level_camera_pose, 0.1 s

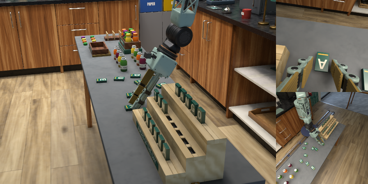R -21 611 1339, -54 83 -13, -23 0 97, 50. Camera 642, -1 39 92, 100 2 0
R495653585446583487477500597050

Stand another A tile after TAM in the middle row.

R495653585446583487477500597010
